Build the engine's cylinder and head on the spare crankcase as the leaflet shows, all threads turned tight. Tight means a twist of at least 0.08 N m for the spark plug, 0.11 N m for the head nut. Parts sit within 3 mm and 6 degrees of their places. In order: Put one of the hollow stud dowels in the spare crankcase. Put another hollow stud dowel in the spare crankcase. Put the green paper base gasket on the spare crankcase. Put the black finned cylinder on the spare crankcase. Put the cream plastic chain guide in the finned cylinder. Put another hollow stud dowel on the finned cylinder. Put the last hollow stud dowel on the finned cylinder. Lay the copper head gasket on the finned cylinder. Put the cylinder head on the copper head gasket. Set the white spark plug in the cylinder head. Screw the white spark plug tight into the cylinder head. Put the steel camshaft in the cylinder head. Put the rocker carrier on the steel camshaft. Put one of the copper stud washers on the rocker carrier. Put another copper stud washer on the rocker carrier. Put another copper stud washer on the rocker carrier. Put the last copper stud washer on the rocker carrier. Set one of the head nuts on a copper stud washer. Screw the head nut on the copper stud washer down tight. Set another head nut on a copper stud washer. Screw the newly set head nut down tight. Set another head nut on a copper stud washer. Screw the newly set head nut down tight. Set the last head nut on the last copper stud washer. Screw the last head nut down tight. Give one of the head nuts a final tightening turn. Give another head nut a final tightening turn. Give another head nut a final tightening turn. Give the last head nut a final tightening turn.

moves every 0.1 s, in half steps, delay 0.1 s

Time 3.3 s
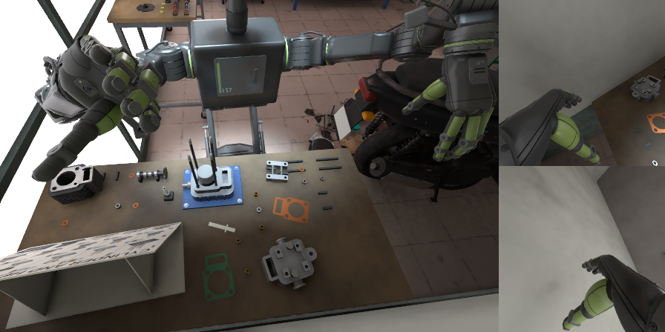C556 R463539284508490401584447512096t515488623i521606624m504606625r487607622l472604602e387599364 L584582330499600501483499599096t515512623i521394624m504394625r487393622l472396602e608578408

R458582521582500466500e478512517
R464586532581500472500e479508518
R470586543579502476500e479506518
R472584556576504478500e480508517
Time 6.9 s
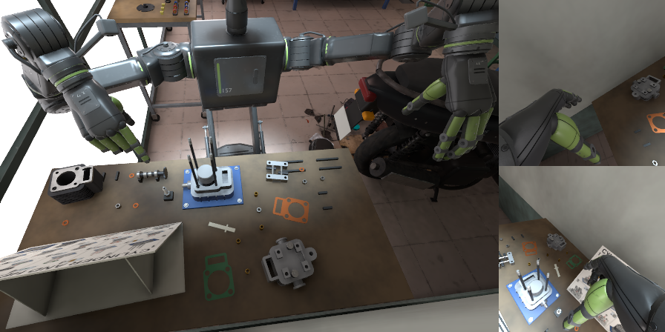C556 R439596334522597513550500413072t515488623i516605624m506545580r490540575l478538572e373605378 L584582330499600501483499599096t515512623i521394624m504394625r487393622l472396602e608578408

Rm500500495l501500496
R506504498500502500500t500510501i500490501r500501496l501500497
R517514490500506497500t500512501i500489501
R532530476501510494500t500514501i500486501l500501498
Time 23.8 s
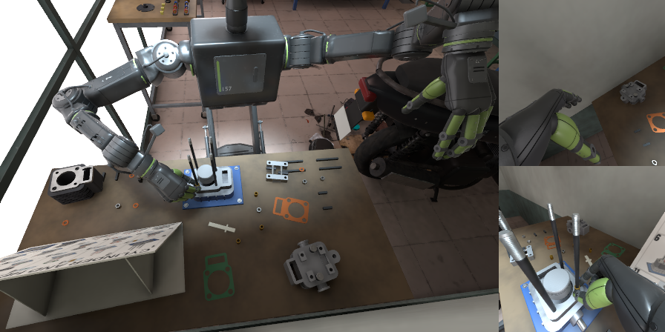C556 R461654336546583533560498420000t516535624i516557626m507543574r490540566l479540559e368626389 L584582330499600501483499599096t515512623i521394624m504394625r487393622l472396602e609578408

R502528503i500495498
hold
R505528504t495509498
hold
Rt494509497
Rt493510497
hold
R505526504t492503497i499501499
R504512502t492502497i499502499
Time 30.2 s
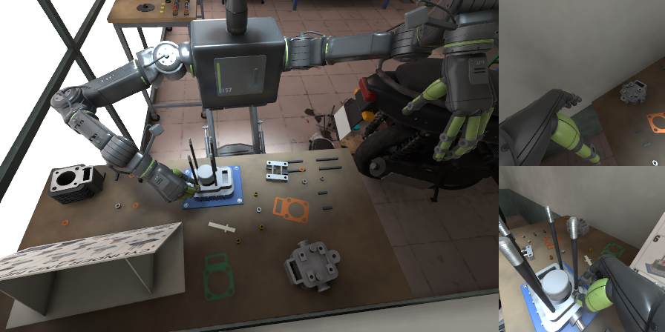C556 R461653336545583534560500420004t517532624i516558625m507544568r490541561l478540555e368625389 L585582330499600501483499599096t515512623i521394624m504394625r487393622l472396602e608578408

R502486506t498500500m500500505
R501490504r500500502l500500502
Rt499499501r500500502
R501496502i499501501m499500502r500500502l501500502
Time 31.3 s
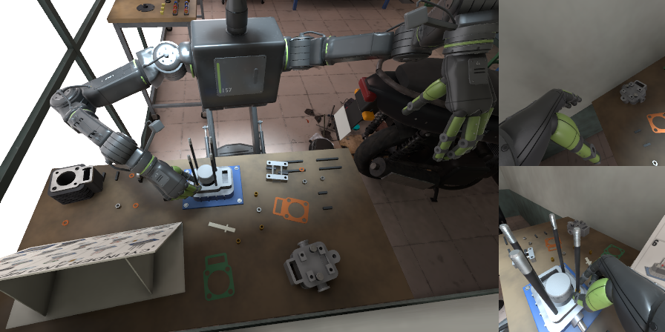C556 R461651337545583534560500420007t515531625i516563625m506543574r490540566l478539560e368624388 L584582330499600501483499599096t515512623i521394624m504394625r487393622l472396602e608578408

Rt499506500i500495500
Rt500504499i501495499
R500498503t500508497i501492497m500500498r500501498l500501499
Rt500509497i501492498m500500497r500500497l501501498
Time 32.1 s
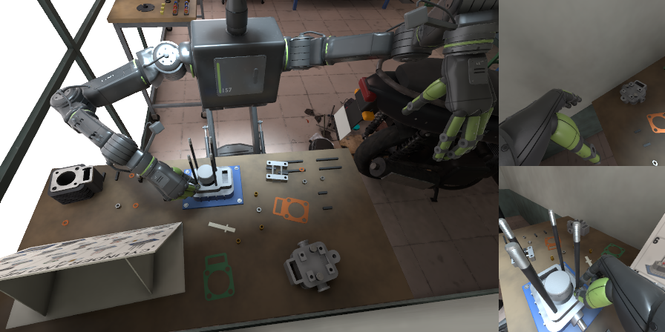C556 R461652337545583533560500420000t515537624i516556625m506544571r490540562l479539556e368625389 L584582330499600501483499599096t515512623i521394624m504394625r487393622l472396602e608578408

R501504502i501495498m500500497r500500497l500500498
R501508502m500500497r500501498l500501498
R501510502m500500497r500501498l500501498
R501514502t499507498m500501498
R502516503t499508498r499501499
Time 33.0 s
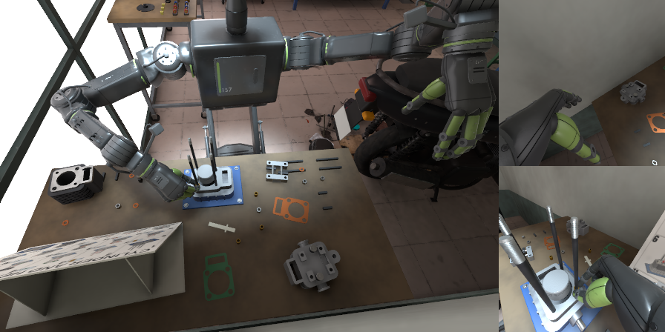C556 R461654336546583533560499420000t516536625i516556625m507544566r490542559l478540554e367625389 L584582330499600501483499599096t515512623i521394624m504394625r487393622l472396602e608578408

R504516505t499511497i501493498l501500500
R506516505t498511496i501491497m500501499r500500499
R506518505t499512496i502490497r500501498l500500499
R506520505t499513495i502489496m500501498l500501498
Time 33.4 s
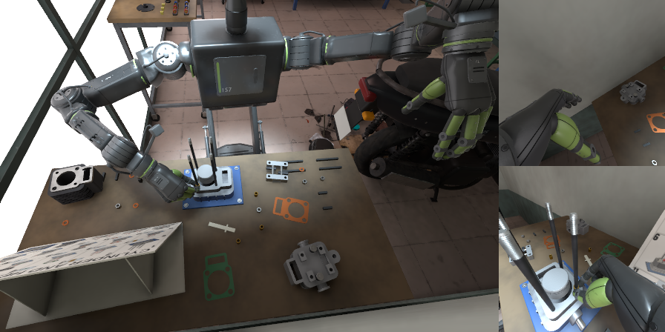C556 R460654336546583533560499420000t517537624i516556625m507544567r490541560l479540554e367625389 L584582330499600501483499599096t515512623i521394624m504394625r487393622l472396602e608578408

R506522505t499515495i502488495m500500498r500501498
R505524506
R506526508t499517494i502487495m500500498l500500499
R508528507t499518494i503486495m500500499
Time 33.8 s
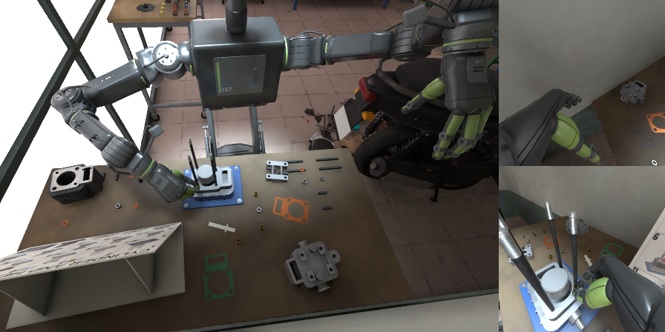C556 R460655336546582533560498420000t518537624i516555624m507544565r490542557l478541552e367625389 L584582330499600501483499599096t515512623i521394624m504394625r487393622l472396602e608578408

R508530507t499519493i503485494
R508532507t499520492i503484493
R509534508t498521492
R510534510
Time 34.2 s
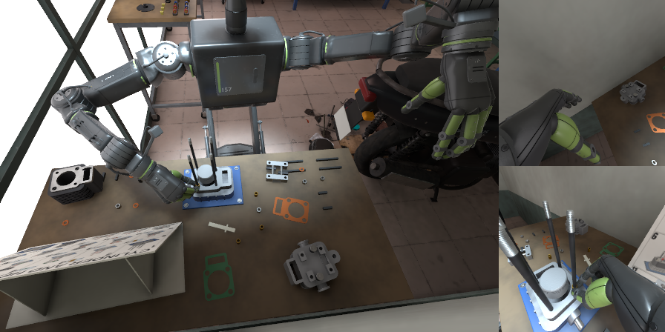C556 R460655335546582532559498420000t521536624i520554624m507545564r490542557l478541552e367625389 L584582330500600501483499599096t515512623i521394624m504394625r487393622l472396602e608578408

R511534512
R512534513
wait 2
R508516507t496516495i498488495
R502502503t498505499i499496499
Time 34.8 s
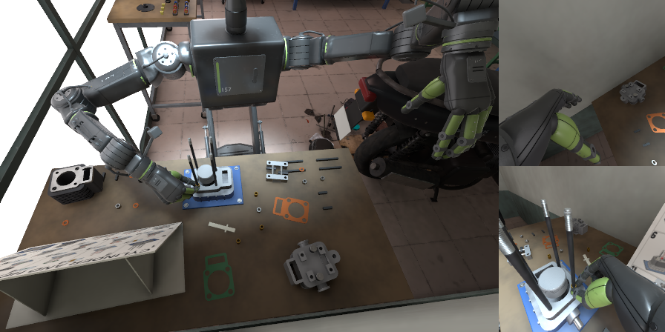C556 R460655335547582532559498419000t523537624i521553624m507545564r490542557l478541552e367626389 L584582330500600501483499599096t515512623i521394624m504394625r487393622l472396602e608578408

R501498502t501498500i501501500
Rt502496500i502504501
R504496505t502496500i502505500
R505492506
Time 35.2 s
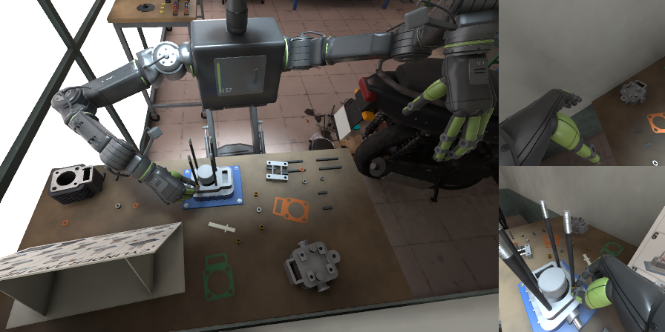C556 R460655335545583534560500420000t522534624i521555625m507545564r490542557l478541552e368625389 L585582330499600501483499599096t515512623i521394624m504394625r487393622l472396602e608578408

R505488506
R506484505
R506484505
R505486506t496499500i497502501m500499505r500498503l500500502
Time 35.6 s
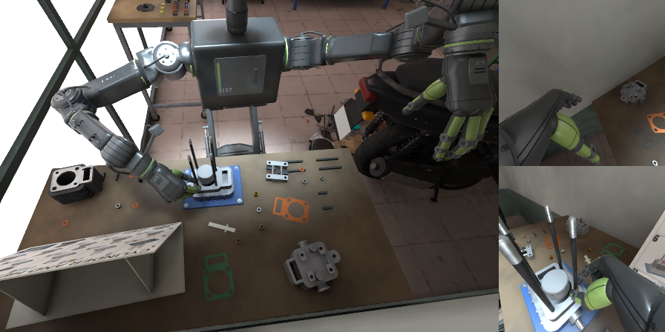C556 R461653336545583534560500420004t523532624i522558625m507545564r490542557l478541552e368625389 L585582330499600501483499599096t515512623i521394624m504394625r487393622l472396602e608578408

R502490506t494499500i496503501m500500506r500497504l500499503
R501492504t494499500i497503501m500500506r500497504
Rt496499500i497502500m500500505r500500505l501498504
Ri497502500m500499504
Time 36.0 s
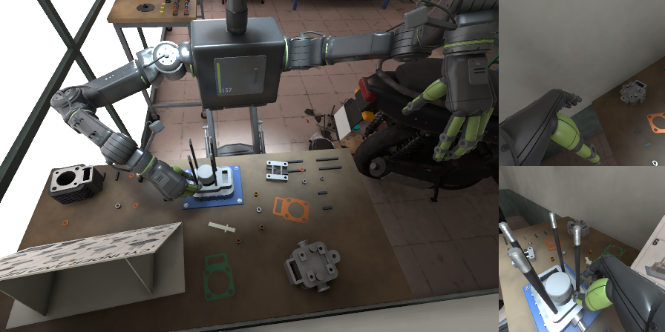C556 R461651337545583534560500420006t518531624i518561626m507544570r490540561l478540554e368625388 L584582330499600501483499599096t515512623i521394624m504394625r487393622l472396602e608578408

R501498502r500501503l501499503
Rt499500500r500500502
Rl500500502
Rm499500501
hold
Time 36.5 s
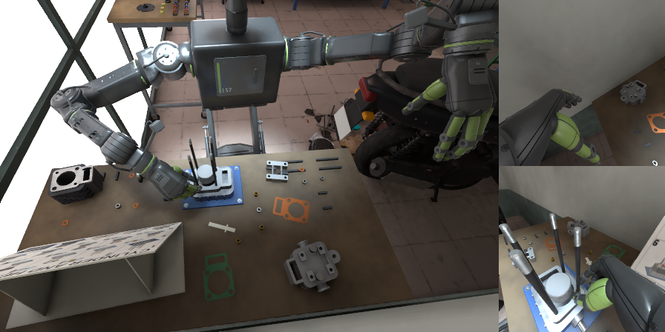C556 R462651337545583534560500420007t515531624i515563626m507543574r490540566l479539559e368625388 L584582330499600501483499599096t515512623i521394624m504394625r487393622l472396602e608578408

hold
R500488503t500497500i500502500
R500474503
R498454501
R500434500
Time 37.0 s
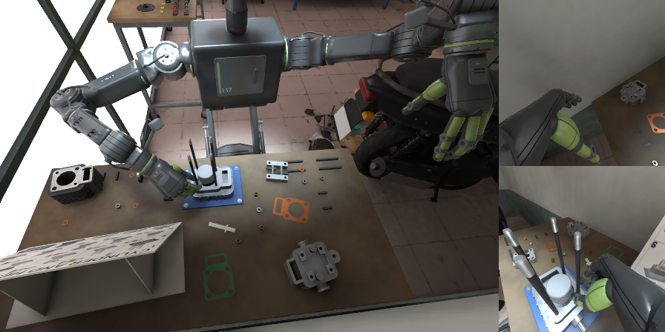C556 R461649337545583533560500420010t515529624i516564626m506543574r490540566l479539559e368624388 L584582330499600501483499599096t515512623i521394624m504394625r487393622l472396602e608578408

R500418500
R501408502
R500402503e514474472
R500404503
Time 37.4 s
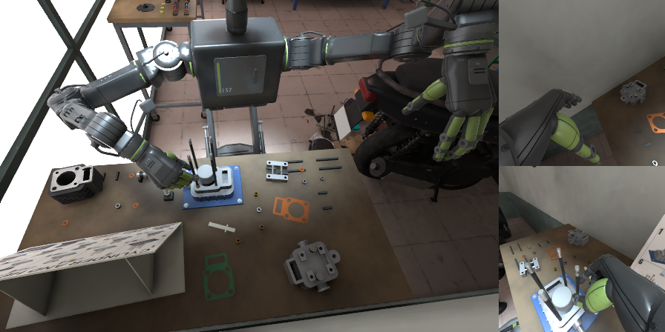C556 R461632337545583533560499420011t515528624i516564626m506543574r490540566l479539559e370621384 L584582330499600501483499599096t515512623i521394624m504394625r487393622l472396602e608578408

R500414503
R501428502
R500446500
R500462500
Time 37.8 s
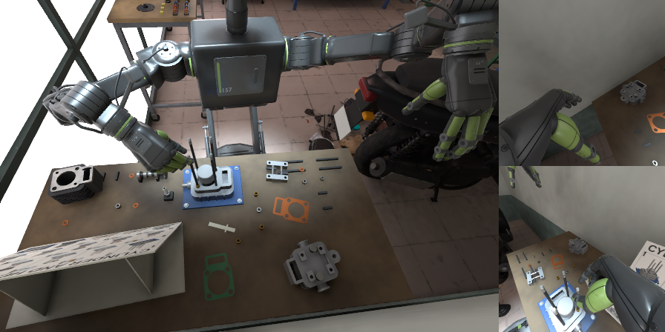C556 R461614337545583534560500420011t515528624i516564626m506543574r490540566l479539559e373616378 L584582330499600501483499599096t515512623i521394624m504394625r487393622l472396602e608578408

R500478503
hold
hold
hold
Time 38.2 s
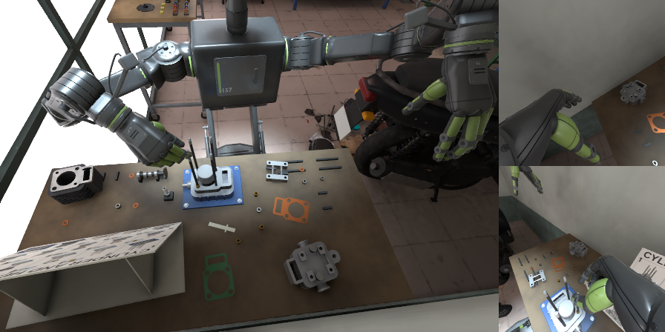C556 R461609337545582534560500420011t515528624i516564626m506543574r490540566l479539559e375615375 L584582330499600501483499599096t515512623i521394624m504394625r487393622l472396602e608578408

hold
Lm500501500
Li498500500m500515500r500508501l500501501
Li496500500m500547485r500538496l502520507
Li495500500m501555465r502563471l505552498
Lm502542453r502554450l507563471
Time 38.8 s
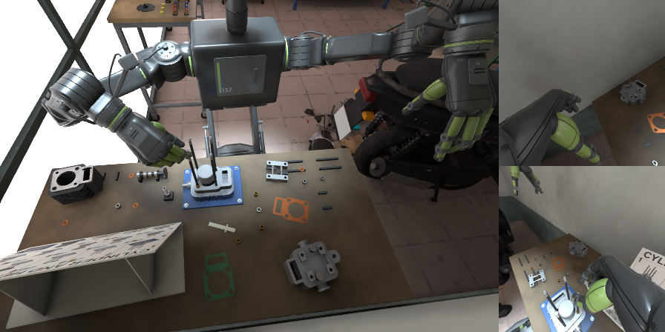C556 R461609337545582534560500420011t515528624i516564626m506543574r490540566l479539559e375615375 L584582330499600501483499599086t515512623i518395624m504427619r487419621l473408607e608578408

Li498500500m502518464r502527451l505542452
Lr501505473l502513461
Ll500499482
Lr501500498
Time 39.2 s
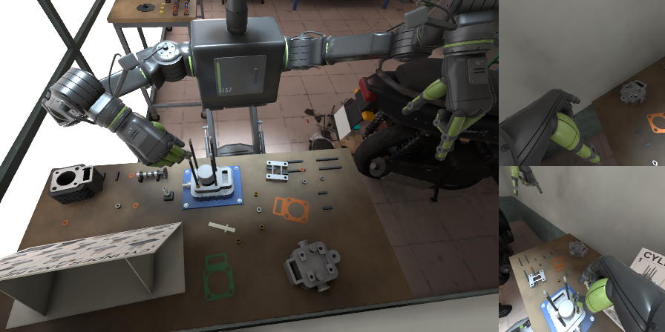C556 R461609337545582534560500420011t515528624i516564626m506543574r490540566l479539559e375615375 L584582330499600501483499599072t515512623i516395624m506456575r490460568l478461563e608578408

R507492500497500502500 Lr500500498l501500498
R519480498493498508500
R534464499488494511500
R549448498485492516500
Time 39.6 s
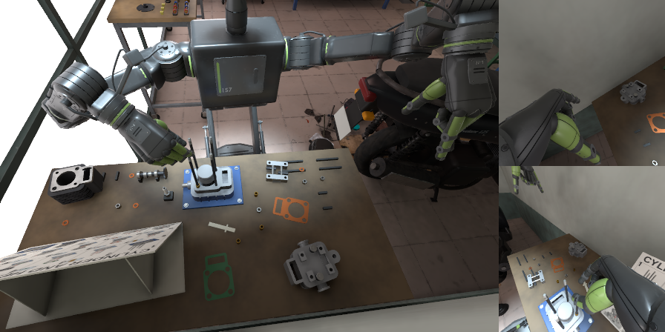C556 R464606336542585532561499421011t515528624i516564626m506543574r490540566l479539559e377614373 L584582330499600501483499599072t515512623i516395624m506457575r490460566l479461560e608578408

R558440497482490519500
R560440497480490520500
R553444500483490518500
R543452500485492514500
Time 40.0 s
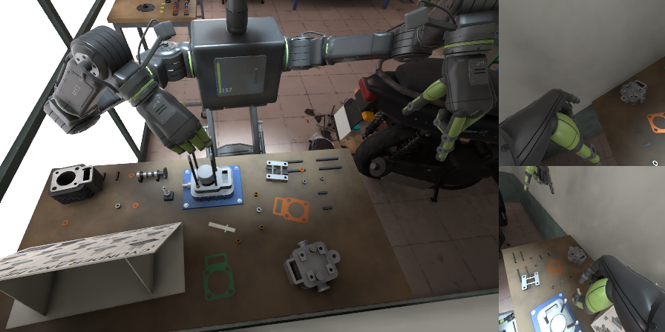C556 R476594335527594523567498426011t515528624i516564626m506543574r490540566l479539559e391604360 L585582330499600501483499599072t515512623i516395624m506457575r490460566l479461560e608578408

R530466500488496511500
R520476500492498506500
R510486500495498504500
R503494500
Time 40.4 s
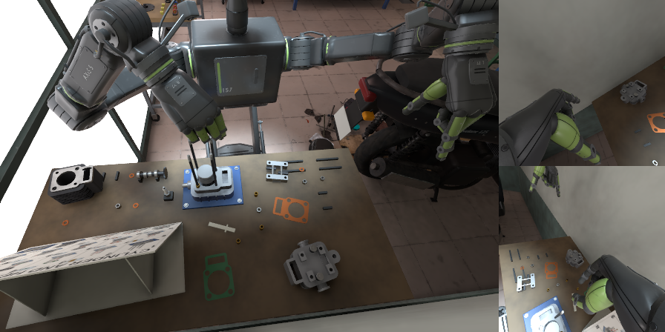C556 R482588334519597517570498428011t515528624i516564626m506543574r490540566l479539559e401595355 L585582330499600501483499599072t515512623i516395624m506457575r490460566l479461560e608578408

hold
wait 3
R497500502
hold
R497498502
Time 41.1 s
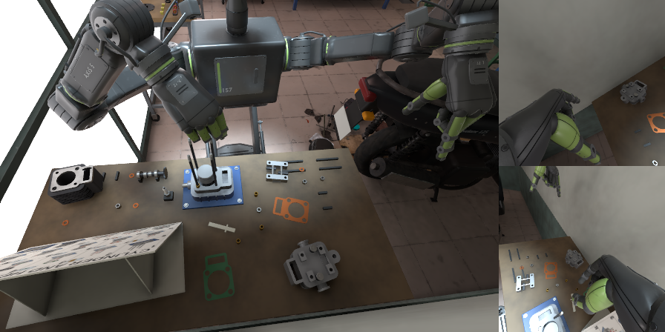C556 R482588334519597516570498428011t515528624i516564626m506543574r490540566l479539559e402594355 L585582330499600501483499599072t515512623i516395624m506457575r490460566l479461560e608578408

hold
hold
B499499500
B495493498
B487483495
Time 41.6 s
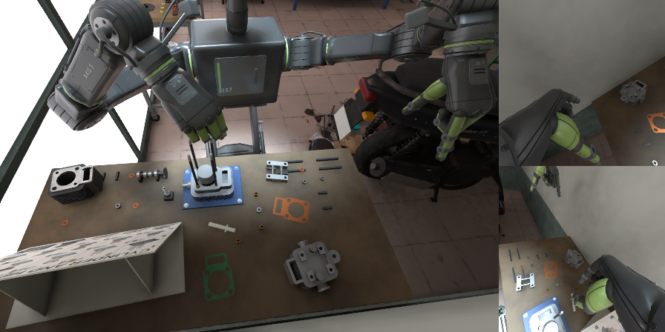C556 R482588334519597516570498428011t515528624i516564626m506543574r490540566l479539559e402595355 L585582330499600501483499599072t515512623i516395624m506457575r490460566l479461560e608578408

B477471492
B469461489
B466456488
B466457488
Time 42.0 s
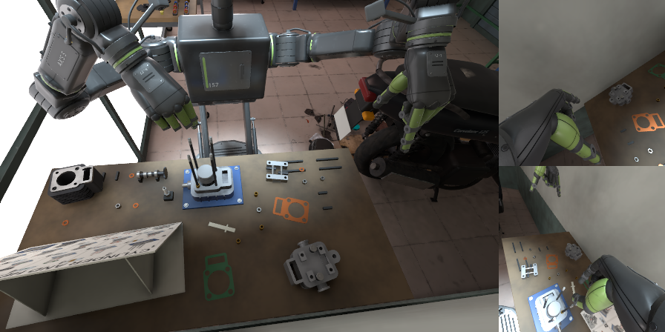C556 R463588343519597516568498427011t515528624i516564626m506543574r490540566l479539559e386595364 L566582336499600501486499599072t515512623i515394624m506457575r490460566l479461560e595578412

B469461489
B474468491
B483479494
B493491497
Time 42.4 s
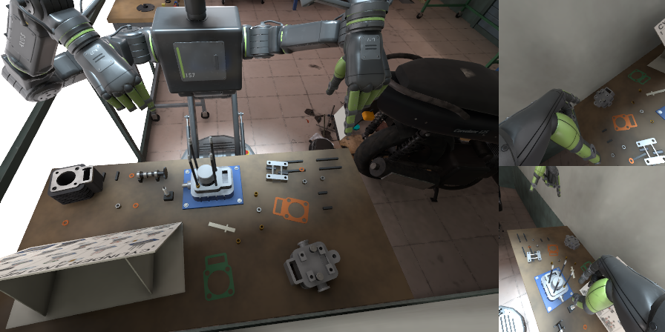C556 R441588354520597515566498425011t515528624i516564626m506543574r490540566l479539559e365595378 L544581344500600501489499599072t515512623i515395624m506457575r490460566l479461560e574578419

hold
hold
hold
hold
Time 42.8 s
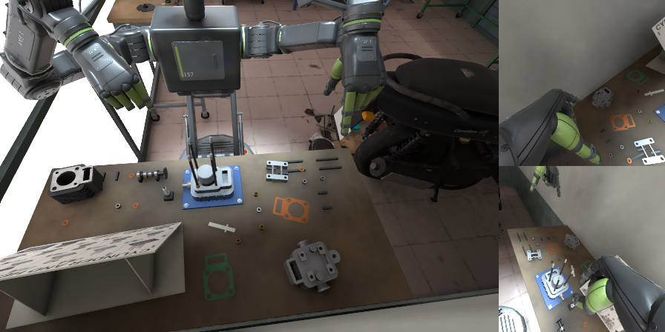C556 R442588354520597515565499424011t515528624i516564626m506543574r490540566l479539559e363594380 L544583343499600501489499599072t515512623i515395624m506457575r490460566l479461560e572578420

hold
hold
hold
hold
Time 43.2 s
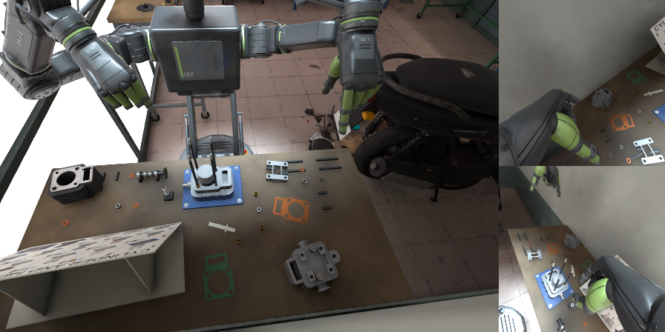C556 R441588354520597515565498424011t515528624i516564626m506543574r490540566l479539559e362594380 L543582344499600501489499599072t515512623i515395624m506457575r490460566l479461560e572578420

hold
L488512494498498504500t500496501i500504501
L476530485498494507500t500488501i500511501
L466548475496490511500t500489501i500512501
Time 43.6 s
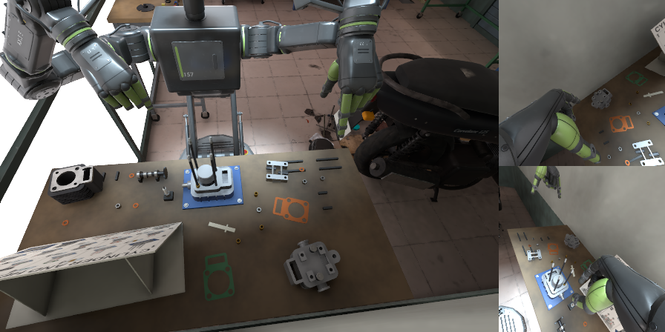C556 R441588354520597515565498424011t515528624i516564626m506543574r490540566l479539559e362595380 L542584343497600500488499599068t515510624i516397625m506457575r490460566l479461560e572579420

L456562465492486513500t500487500i500514500
L451572462492486516500t500488500i500513500
L447576460493486518500t500487500i500513500
L447576460493484518500t500487500i500513500e496530478
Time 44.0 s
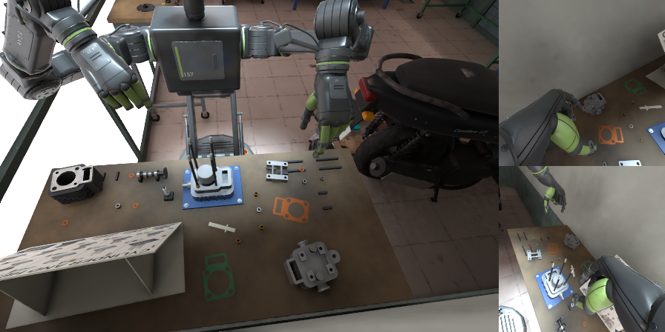C556 R441588354520597515565498424011t515528624i516564626m506543574r490540566l479539559e363595380 L532599335487599495478502598043t515493624i516415625m506457575r490460566l479461560e573585417

L447576460490484517500t500488500i500512500e493528478
L447576460490484517500t500490500i500512500e491532474
L447578460493484518500t500491500i500504500e486530471
L446578458493486518500t500493500i500504500e483536468
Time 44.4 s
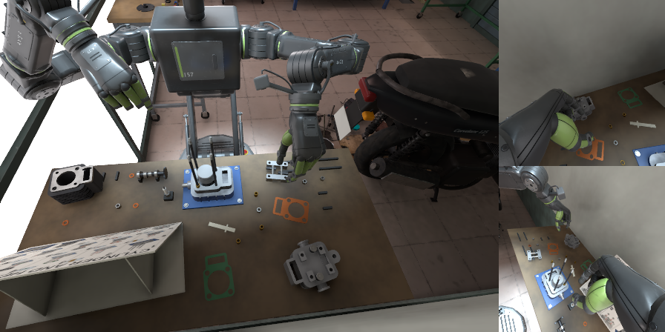C556 R441588354520597515565498424011t515528624i516564626m506543574r490540566l479539559e363595380 L520616325476596488466503594021t515480624i516430625m506457575r490460566l479461560e571592412

L446578458490486517500t501491498i501511498m500500498r500499499l500500499e478536464
L447576460490484517500t500498500i500502500m500500499r500499500l500500499
L448576461492484516500t501487497i501512497m500500499r500500499
L447578460492484516500t499503501i499497501m500500501r500500501l500500501
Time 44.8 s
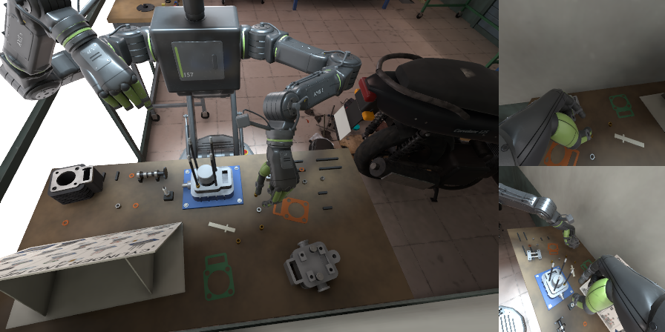C556 R441588354520597515565498424011t515528624i516564626m506543574r490540566l479539559e363595380 L508633316465591479455503589011t516472624i516436625m506457573r490460566l479461559e567599405

L450578460492484519500t499503501i499496501
L452576463490486517500
L459572468492486516500
L469564478494488512500e474536482
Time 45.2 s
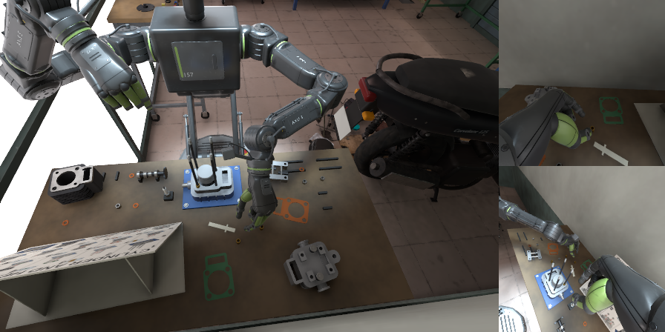C556 R441588354520597515565498424011t515528624i516564626m506543574r490540566l479539559e363595380 L496650307457585470445501584013t515473624i515434625m506457574r490460566l479461560e559610397

L480552487496492508500
L494538495498496504500
L498526501
L501510502
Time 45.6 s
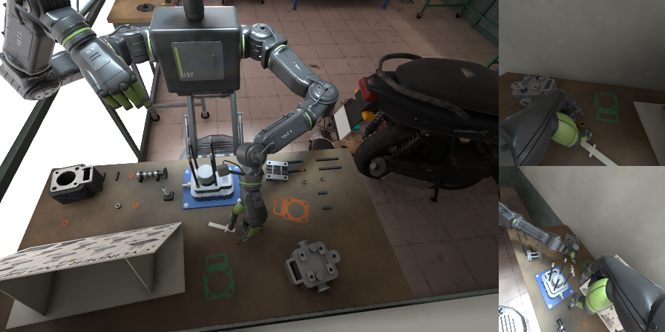C556 R441588354520597515565498424011t515528624i516564626m506543574r490540566l479539559e363595380 L493661304454582466441500581014t515474625i515433625m506457574r490460567l479461560e555617394

hold
hold
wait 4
L502494503
hold
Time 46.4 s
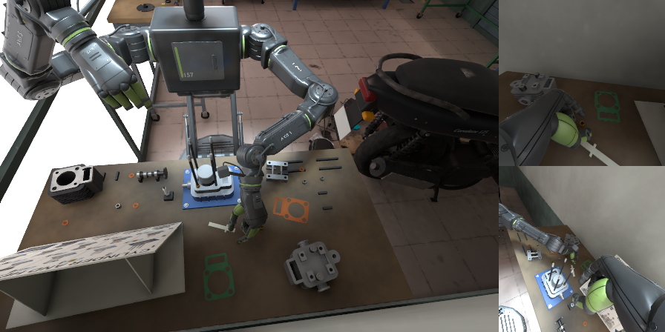C556 R441588354520597515565498424011t515528624i516564626m506543574r490540566l479539559e363595380 L493662304454582466441500581014t515474625i515433625m506457574r490460567l479461560e555618394

hold
hold
L503504498
L508510494
L511518492
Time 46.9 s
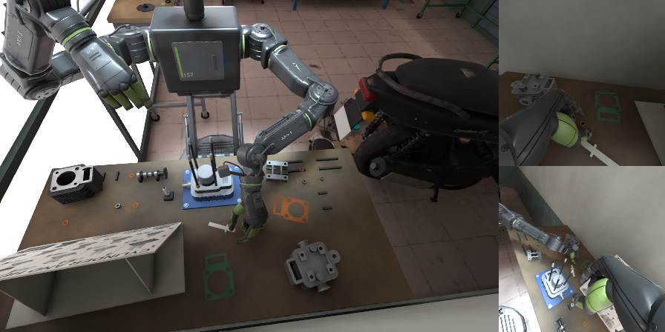C556 R441588354520597515565498424011t515528624i516564626m506543574r490540566l479539559e363595380 L493662304454582466441500581014t515474625i515433625m506457574r490460567l479461560e555618395

L511524492
L506526495
L503524500t500493500i500505500
L501518502
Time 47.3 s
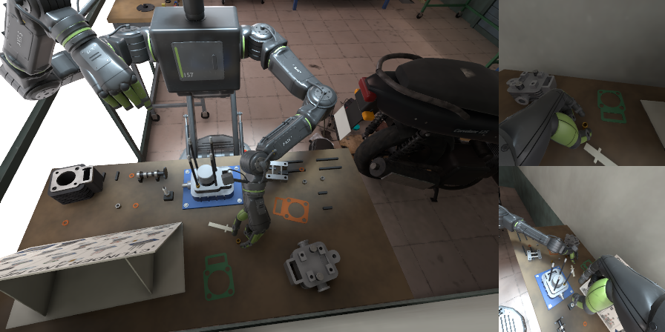C556 R441588354520597515565498424011t515528624i516564626m506543574r490540566l479539559e363595380 L495667302454582466441500581014t515474625i515433625m506457574r490460567l479461560e555621395

L501512502500498500500i500505500
Lt500495500i500505500
Lt500495500i500505500
Lt500495500i501506500
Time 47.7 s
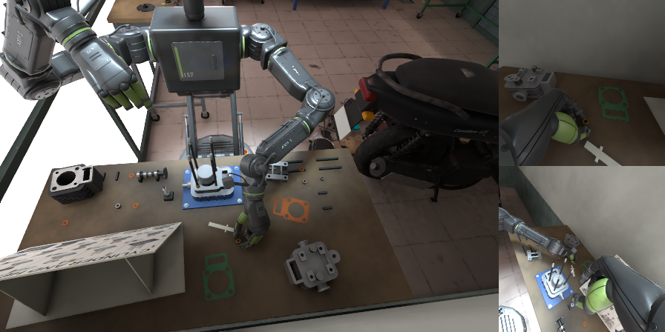C556 R441588354520597515565498424011t515528624i516564626m506543574r490540566l479539559e363595380 L495671302454582466440500580004t515466625i515439626m506457574r490460567l479461560e554623395

Lt500499499i500502499
Lt501495498i501506498m500500499r500500499l500500499
L498498501t501490496i502509496m500500497r500500497l501500497
Lt501487496i502511496
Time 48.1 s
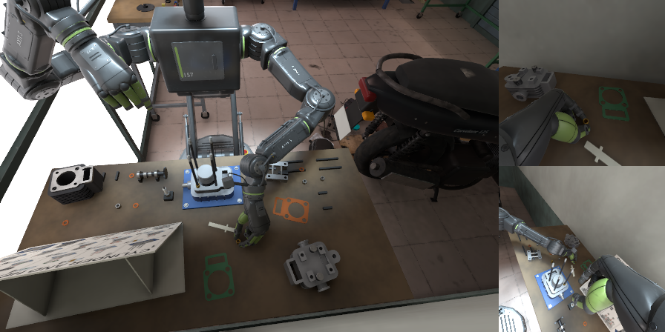C556 R441588354520597515565498424011t515528624i516564626m506543574r490540566l479539559e363595380 L495671302454582466440500580001t515465625i516441625m506457574r490460566l479461560e554623395

Lt501488496m500500497r500500497
Lm500500497r500500497l501500497
Lm500500497r500500497
Lt501492498i501508498
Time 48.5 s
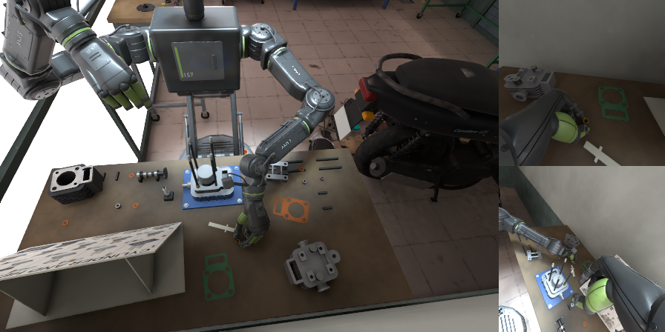C556 R441588354520597515565498424011t515528624i516564626m506543574r490540566l479539559e363595380 L495671302454582466440500580000t515463624i516442625m506456571r490460563l479461557e554623395

Lt500497499i500503499m500500501r500500501l500500501
Lt500501500i500499500m500500502
Lt500503500i500497500
Lt500505500i500495500r500500501l500500501
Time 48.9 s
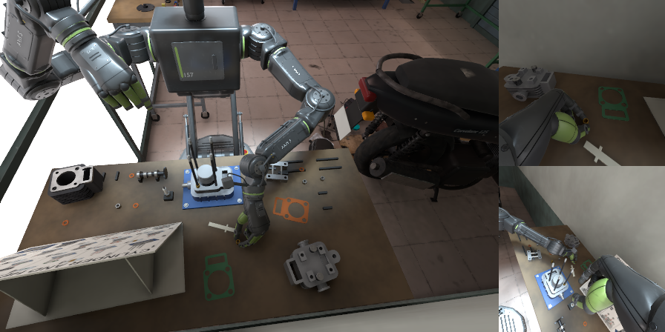C556 R441588354520597515565498424011t515528624i516564626m506543574r490540566l479539559e363595380 L495671302454582466440500580001t515464624i516441625m507456570r490460562l479461556e554623395

Lt500507500i499494500m500500502r500500502l500500502
Lt500505500i499496500
Lm500500502r500500502l500500502
Lm500500502r500500502l500500502
